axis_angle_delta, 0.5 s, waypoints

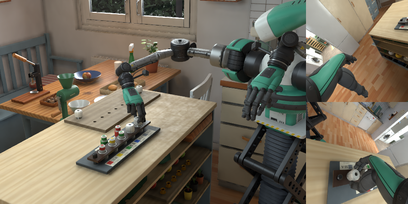R 475 -413 82, 0 0 -100, 22 98 -1, 41, tips 17 18 124, 25 74 126, 6 74 125, -10 42 56, -22 41 51. L 442 170 298, 0 0 -100, -100 0 0, 96, tips 15 12 123, 21 -106 124, 4 -106 125, -13 -107 122, -28 -104 102. Base. Camera 1334 762 747, -58 -72 -38, -77 63 -2

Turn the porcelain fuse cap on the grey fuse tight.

right position: 0.1 0.1 0.4; rotation: 0.00 0.01 1.00 59.6; gripper: 4.3; thumb: -0.1 -0.1 0.0; index: -0.1 0.2 -0.1; middle: 0.0 0.1 0.0; ring: 0.0 -0.3 0.8; little: 0.1 -0.2 0.7
left position: 0.1 0.0 0.0; rotation: -0.46 0.88 0.06 0.1
